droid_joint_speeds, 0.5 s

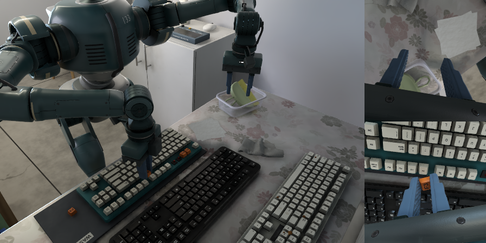R joints 95 35 -99 97 -87 83 36, 476 -139 75, 1 -1 -100, -43 90 -1, 16. L joints 112 51 -106 102 104 -88 -5, 459 239 162, 1 0 -100, -81 -58 -1, 50. Torso joints 271. Base. Camera 912 -395 599, -61 53 -59, 66 75 0

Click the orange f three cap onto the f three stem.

[-0.04, -0.50, 0.02, -0.18, 0.02, 0.00, -1.52, 1.00, 0.00, 0.00, 0.00, 0.00, 0.00, 0.00, 0.00, 0.55, 0.001, 0.000, 0.000, 0.000]
